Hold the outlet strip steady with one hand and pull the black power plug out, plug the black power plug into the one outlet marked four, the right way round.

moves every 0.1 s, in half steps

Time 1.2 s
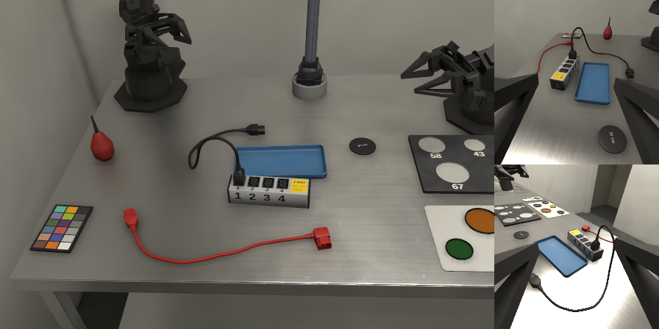C541 R451627502567512426426494433066 L575637461404526489489503599066

R500490498498500500478 L498488498498500502500
R510494490502494506500 L486494491500502500500
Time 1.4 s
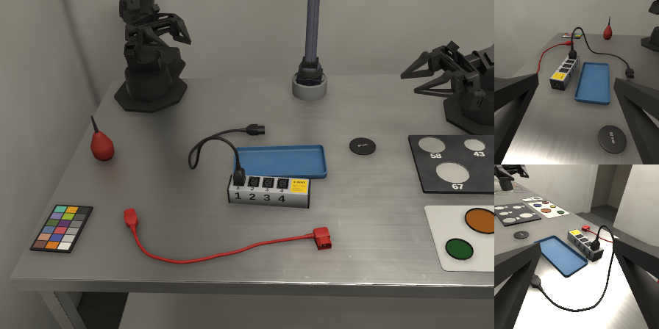C541 R451627502567512426426494432058 L575637461404526489489503599066

R523502477511482516500 L465500481506508494500
R543510458519466531500 L435510470510516488500
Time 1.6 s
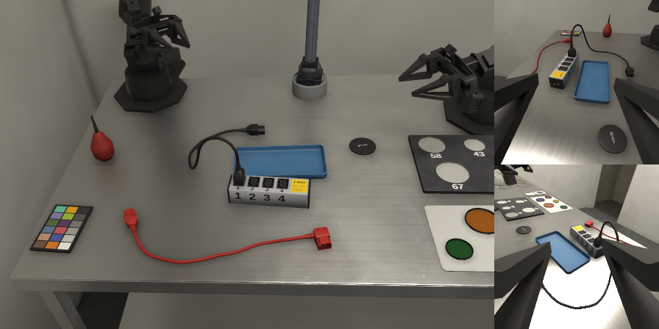C541 R453629500569519430430494429044 L573639460404528491491501600066

R560520440524450547500 L409518461513522482500
R571532427520438559500 L390526454511526480500
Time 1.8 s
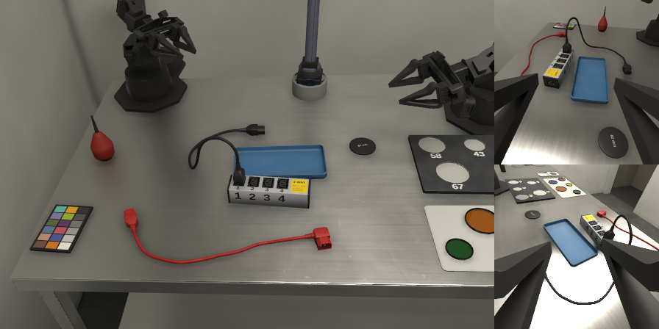C541 R458631496575533442441492419044 L566641457406534498497496600066

R577544417510432568500 L380528450509526478500
R577550413499430572500 L376530446505526478500
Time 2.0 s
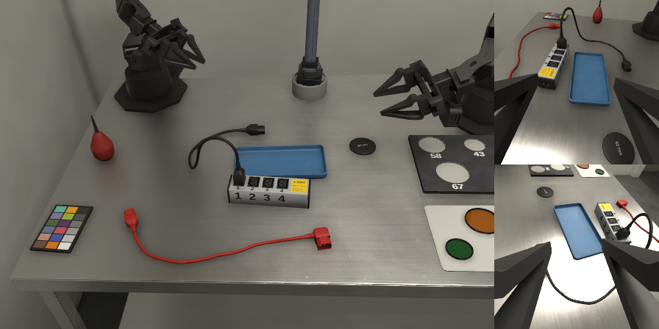C541 R464636490576550459460486409044 L557645453409540506504493600066

R575554411487430573500 L372528447503524480500
R573552409477430573500 L372528449499522480500
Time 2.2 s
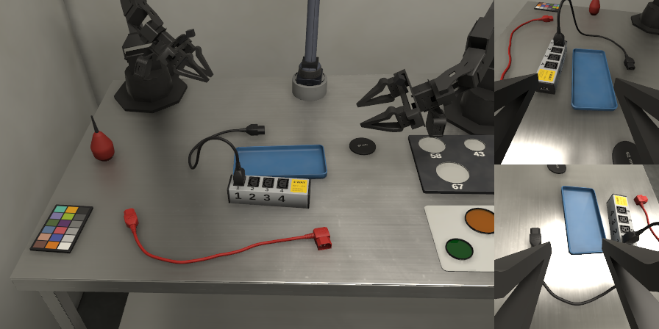C541 R470641483572564472482478404044 L547648448412546513509490599066

R571548409469432571500 L374528450495518480500
R565542410462432569500 L378530454491516480500
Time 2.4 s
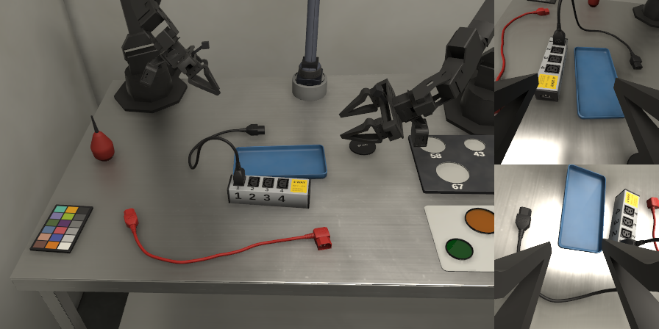C541 R475646477562575479506469405044 L538652445416552517513489598066

R557538412458434568500 L378530456487514480500
R547534414454434566500 L378532458485512481500
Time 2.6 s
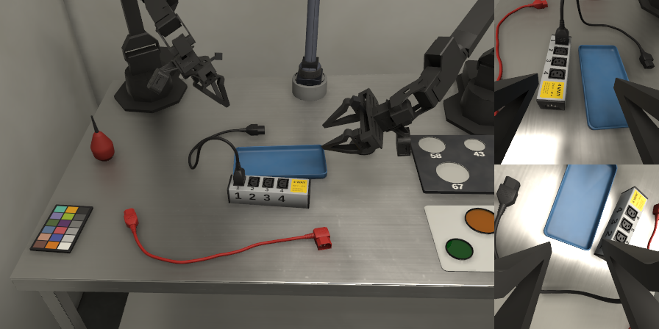C541 R479651470551584481529463412044 L529656441420557519516490598066

R545532418452434566500 L377534460481508479500
R541528420452434566500 L383534466479506479500
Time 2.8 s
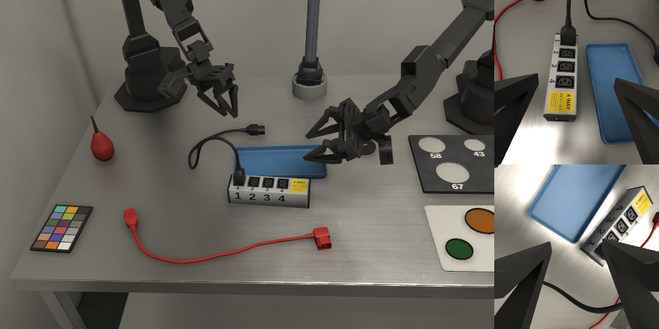C541 R482655464538590479551461424044 L520660438425564519517492598066

R537528421452436568500 L393534472477502479500
R531526423452436568500 L411528481479500481500
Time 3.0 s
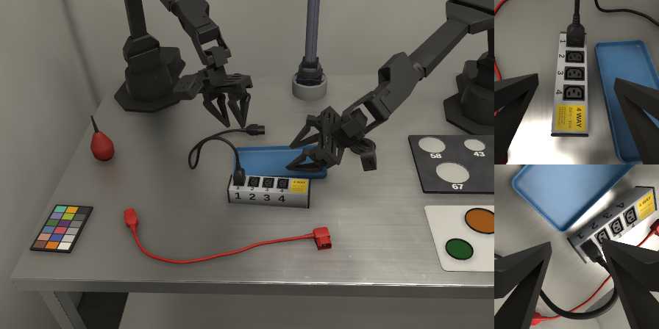C541 R485659459525593474571465439044 L512665436430570516517495598066

R525524425452438568500 L428522489479496483500
R520518433456442566500 L448508494484496489500
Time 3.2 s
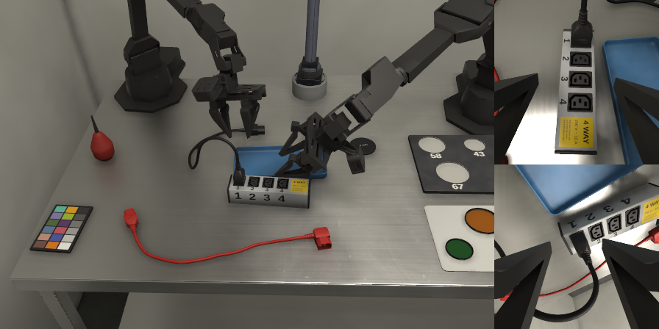C541 R486662453512594467586474456044 L507669435434575512516498599066

R514512441460448559500
R510504452466456551500
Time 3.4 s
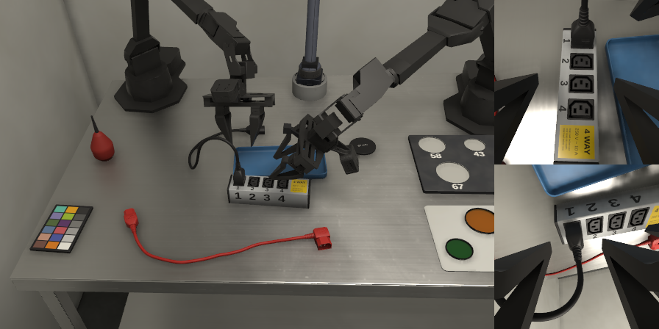C541 R487665450501591459595486471044 L505670436436576510516500599066

R509498462471464541500
R509492472479474527500 L490474494
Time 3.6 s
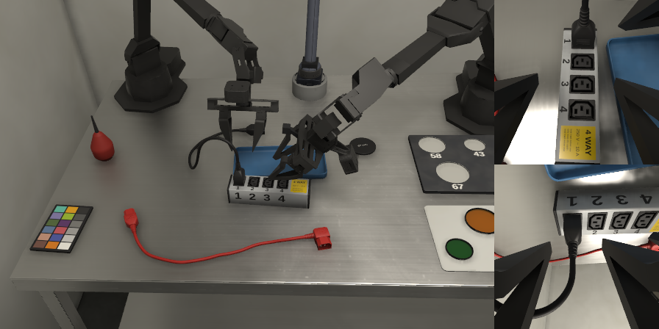C541 R486667447494588454598496480044 L505670436437577510516500599066

R511486480487484514500
hold
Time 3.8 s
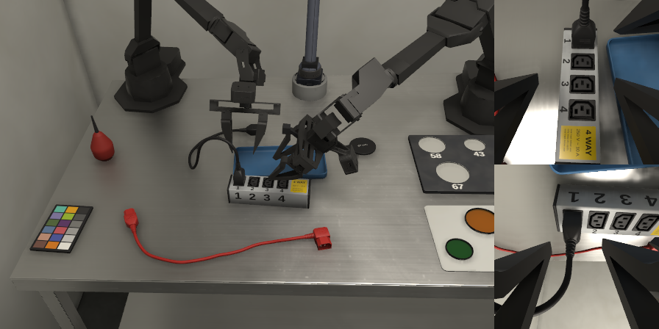C541 R487667446492587451599500484044 L505671436437577510516500599066

R510478490
R510478492494498498500
R504488492498504492500 L488484496498498504500
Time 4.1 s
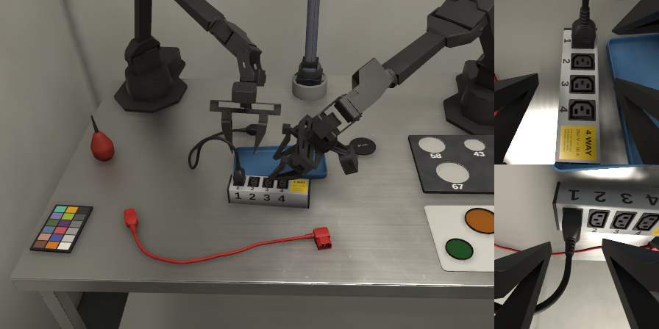C541 R487667446492587451599500484044 L505671435437577510516500599066

R494502492503512486500 L484504499500498502500
R489514482505516480500 L478526501502496500500
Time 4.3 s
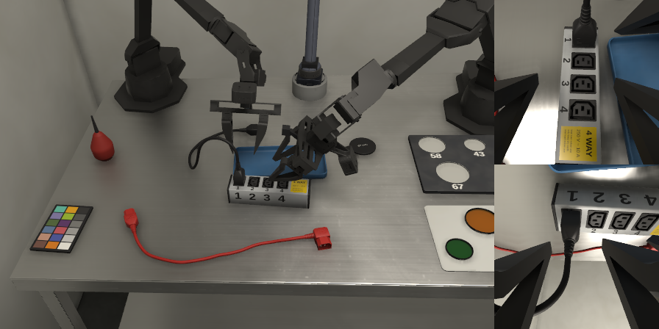C541 R487668446493587452599498483044 L505672435437577510515500599066

R485518467505516480500 L474542505504496500500
R487518462 L470544507
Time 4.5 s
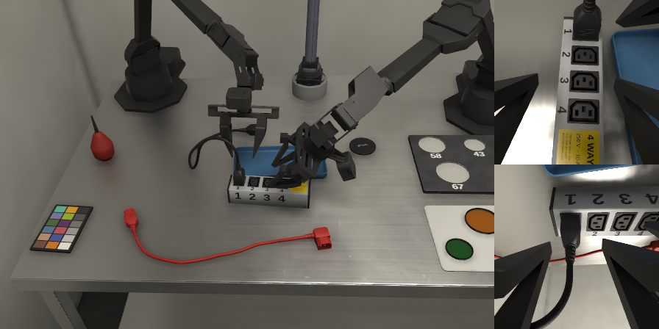C541 R486670445496589454597494479044 L504677435438578510514498599066

R493512464 L468538507500500504500
R503500472 L468526503
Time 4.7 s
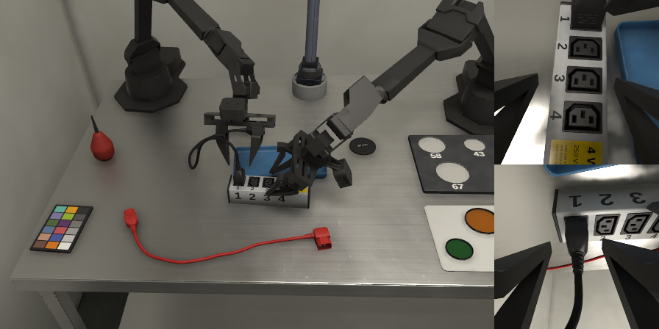C541 R484673443496590456597492476044 L503683436439579511513496599066

L470514503496502506460
R505482484 L474500501496502506460
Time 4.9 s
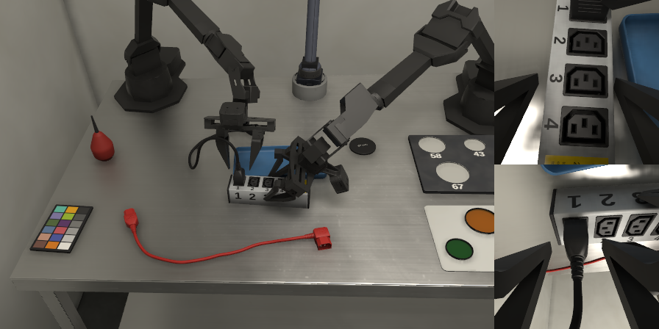C541 R484675442496590456597492476044 L502687436439579511513496599065

L478488501496502508460
L482478501496502508460
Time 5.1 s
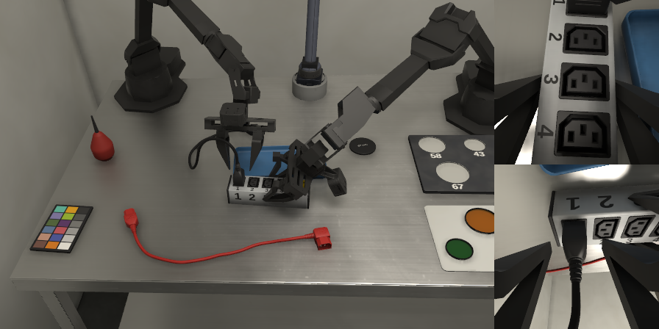C541 R484675442496590456597492476044 L501688436439579512514496599050

R503478486 L484474499496500506460
L486476498496500506490
L486476498496500506490
L486476498496500506490
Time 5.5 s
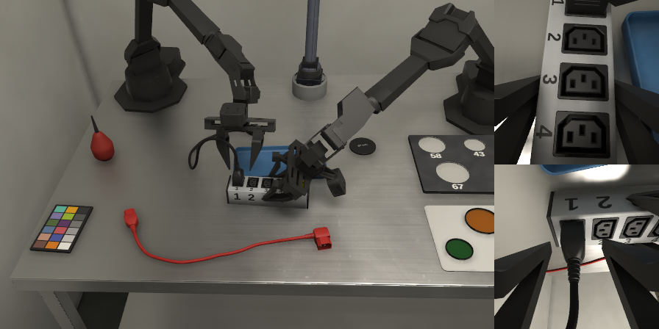C541 R484675442497590456597492476044 L500688436439578511514496599050

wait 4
R501484482 L494486496496500502500
R499490476 L498496494496502500500
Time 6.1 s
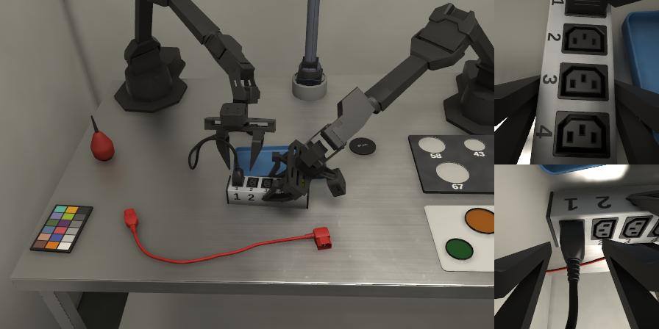C541 R484675442497590456597492476044 L500688436439578511514496599050

R497496472494500496500 L502506494496502498500
R495498472494500494492 L506516496496502496500
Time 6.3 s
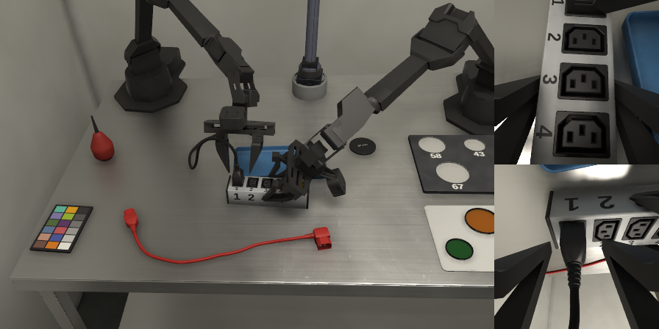C541 R484676440497590456597492476044 L500688436439578511514497599050

R497496474 L510524496498502494500
R497494478494498496460 L512530498498504492500
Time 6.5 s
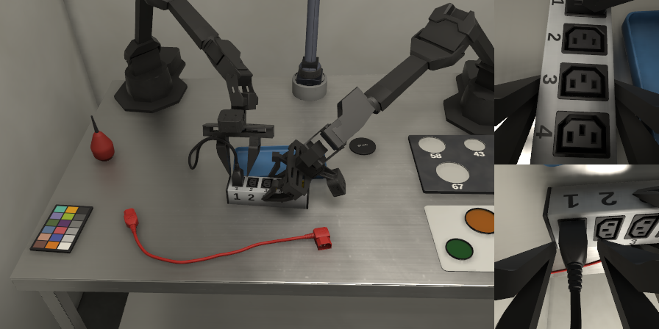C541 R484677439498589455597491476032 L500688436439578511514497599050

L514532498
hold
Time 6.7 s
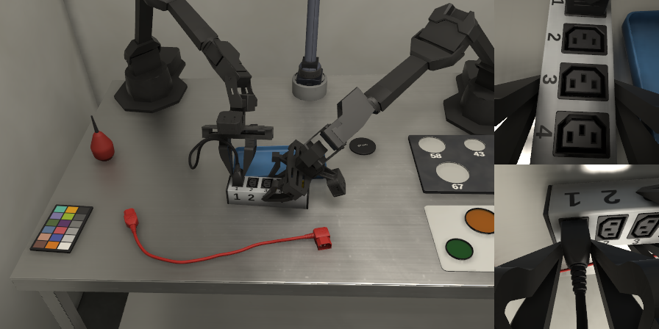C541 R483678438498589455597490476021 L500688436439578511514496599050

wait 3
R503452482488498496500 L526560499495506484500
R503422474482498495500 L538582501495508478500
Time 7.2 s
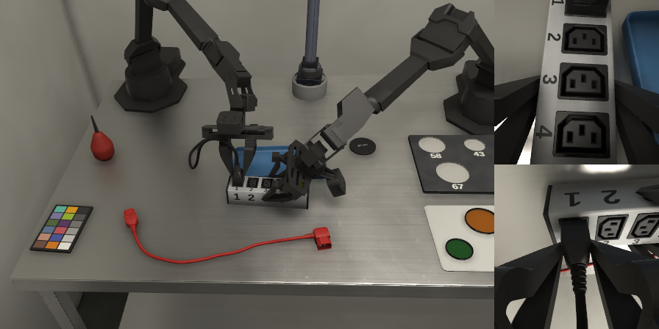C541 R483678438498589455597490476021 L500688436439578511514496599050

R501416466488498494500 L540588501495510476500
R503414464490496494500
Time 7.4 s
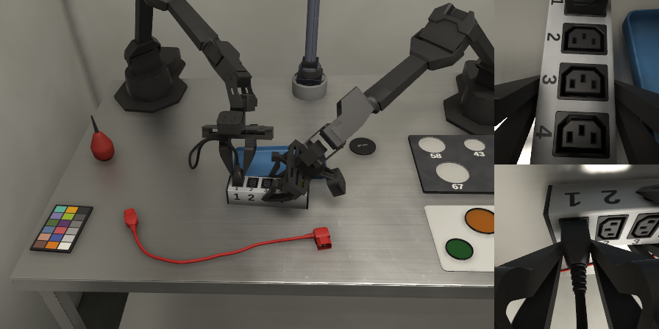C541 R483677439498590456597491477021 L500688436440579511514498599050

R509408468476494495500
R515404473458494495500 L542590499
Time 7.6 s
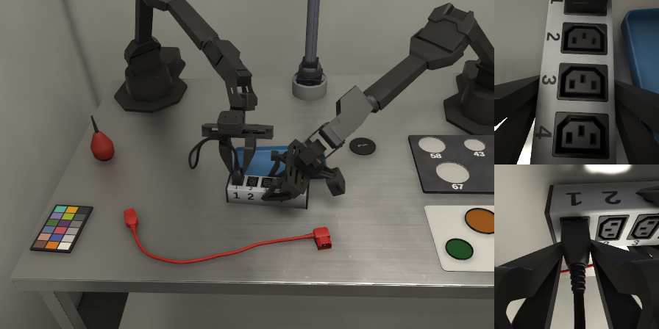C541 R483677439498591458597492477021 L500688437440579510515498599050

R507412468470496493500
R499414466490498490500
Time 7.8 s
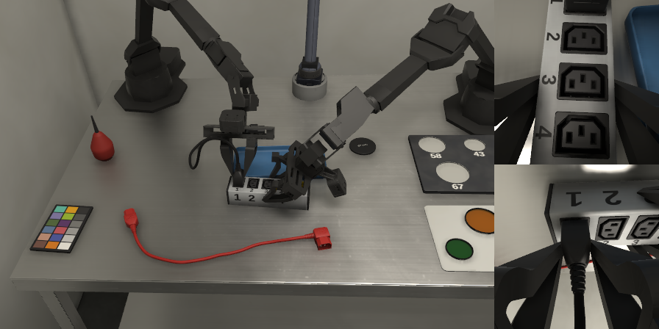C541 R483677438496588452597492478021 L501688436440580510515499599050

R505406472484496491500
R511402478466496491500
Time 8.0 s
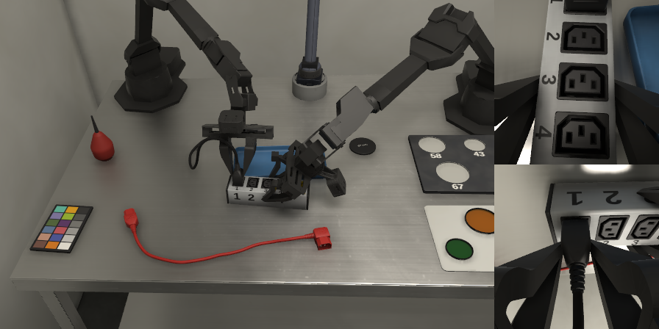C541 R483677439497590456597492478021 L501688436440580510516500599050

R507410468474498493500
R501414466492498490500
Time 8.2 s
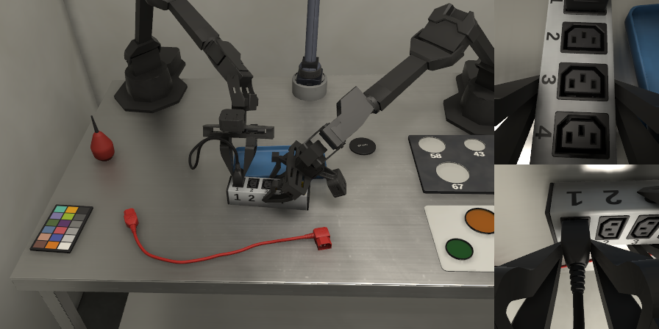C541 R483677438496588452597492478021 L501688436441580510515500599050

R507408472484496491500
R513404476468496491500
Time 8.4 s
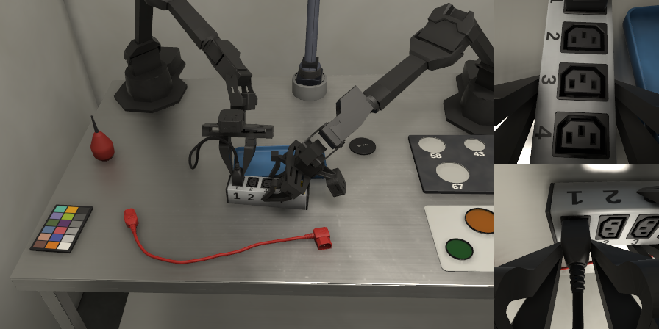C541 R483677439497590456597492478021 L500688436440580510516500599050

R507412466474498491500
R501416464492498490500
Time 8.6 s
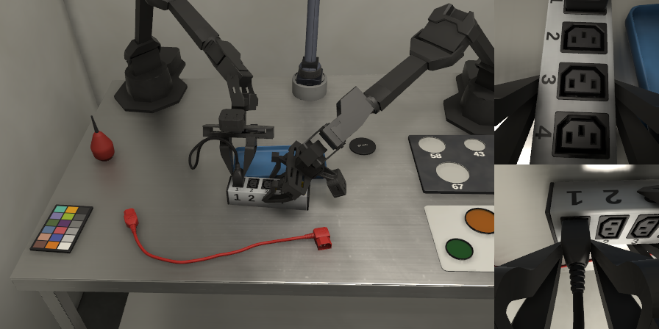C541 R483677438496588452597492478021 L501688435441580510515500599050

R507408472484496491500
R511404478468496493500
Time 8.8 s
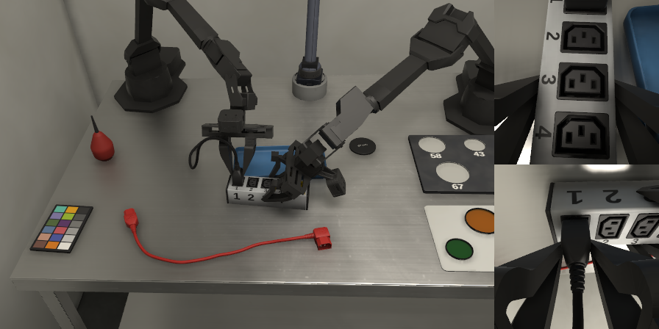C541 R483677439497589455597492478021 L500688436440580510516500599050

R505412468476498493500
R499416466492498490500
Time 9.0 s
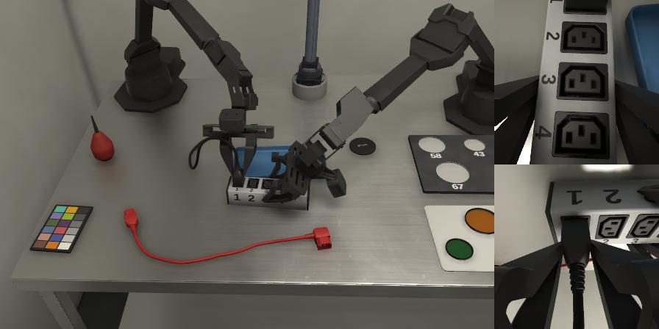C541 R483677438496588452597492478021 L501688436441580510515500599050

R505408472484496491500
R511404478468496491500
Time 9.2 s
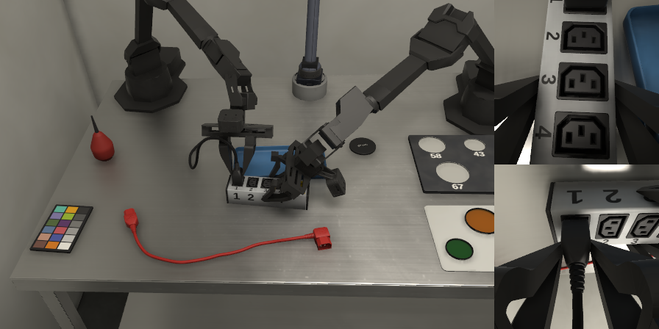C541 R483676439497590456597492478021 L500688436440580510516500599050

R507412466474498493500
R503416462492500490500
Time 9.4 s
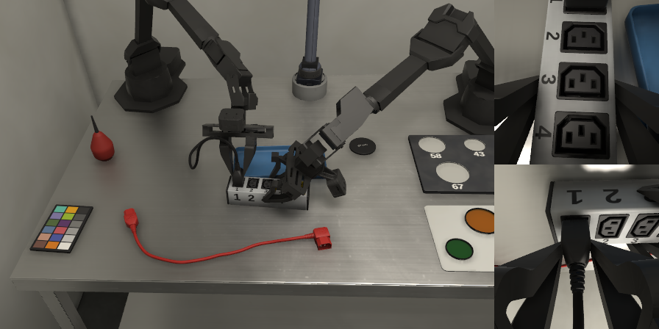C541 R483677438496588452597492478021 L501688436440580510515500599050

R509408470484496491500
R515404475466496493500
